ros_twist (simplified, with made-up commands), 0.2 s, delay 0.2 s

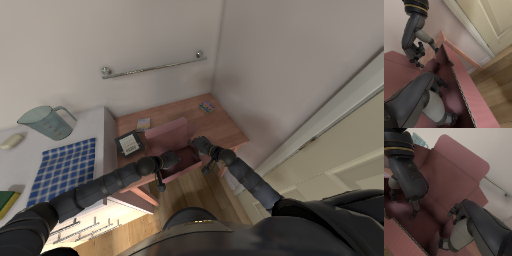R 457 -80 71, 33 27 -90, 76 49 43, 38, tips 16 10 124, 15 83 125, 6 44 74, -10 40 66, -22 39 60. L 414 47 16, 24 9 -97, -38 92 -1, 45, tips 10 -5 124, 13 -87 125, 6 -44 72, -10 -41 64, -21 -39 59. Base. Head -10 52. Camera 121 -13 691, 61 -11 -79, -17 -98 0

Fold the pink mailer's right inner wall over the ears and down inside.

right_twist: {linear: {x: -0.033, y: -0.152, z: 0.000}, angular: {x: 0.13, y: -0.38, z: -0.55}}
right_gripper: {position: 0.038}
right_thumb: {thumb_x: 0.000, thumb_y: 0.000, thumb_z: 0.000}
right_index: {index_x: 0.000, index_y: 0.000, index_z: 0.000}
right_middle: {middle_x: 0.000, middle_y: 0.000, middle_z: 0.000}
right_ring: {ring_x: 0.000, ring_y: 0.000, ring_z: 0.000}
right_little: {little_x: 0.000, little_y: 0.000, little_z: 0.000}
left_twist: {linear: {x: 0.000, y: 0.000, z: 0.000}, angular: {x: 0.00, y: 0.00, z: 0.00}}
left_gripper: {position: 0.045}
left_thumb: {thumb_x: 0.000, thumb_y: 0.000, thumb_z: 0.000}
left_index: {index_x: 0.000, index_y: 0.000, index_z: 0.000}
left_middle: {middle_x: 0.000, middle_y: 0.000, middle_z: 0.000}
left_ring: {ring_x: 0.000, ring_y: 0.000, ring_z: 0.000}
left_little: {little_x: 0.000, little_y: 0.000, little_z: 0.000}
cmd_vel: {linear: {x: 0.000, y: 0.000}, angular: {z: 0.00}}
head: {pan: 0.00, tilt: 0.00}
